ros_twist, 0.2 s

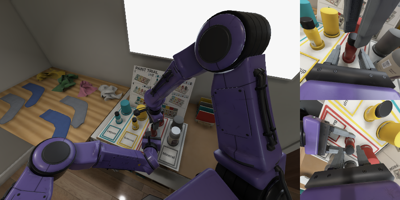R 439 -232 122, 0 0 -100, 100 -5 0, 39. L 431 -225 63, 76 -53 -38, -58 -82 0, 57. Base. Camera 123 -39 683, 63 -33 -70, -47 -88 0

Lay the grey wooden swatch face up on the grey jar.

right_twist: {linear: {x: -0.011, y: -0.114, z: 0.071}, angular: {x: -0.01, y: 0.00, z: 0.19}}
right_gripper: {position: 0.022}
left_twist: {linear: {x: -0.075, y: 0.053, z: 0.040}, angular: {x: 0.00, y: 0.00, z: 0.00}}
left_gripper: {position: 0.057}
cmd_vel: {linear: {x: 0.000, y: 0.000}, angular: {z: 0.00}}
